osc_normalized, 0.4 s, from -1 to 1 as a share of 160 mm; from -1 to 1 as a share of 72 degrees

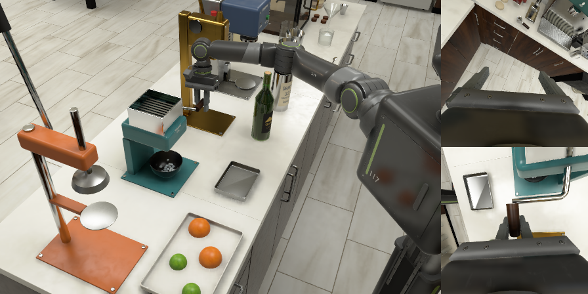R 376 -684 1117, 8 23 -97, 70 -70 -11, 21. L 456 628 1475, 47 47 -74, 86 -45 26, 110. Camera 769 475 1972, -29 -71 -65, -94 35 3

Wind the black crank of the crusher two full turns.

[0.165, -0.162, -0.402, -0.128, -0.129, 0.000, 1.00, -0.018, 0.015, -0.004, 0.000, 0.000, 0.000, -1.00]
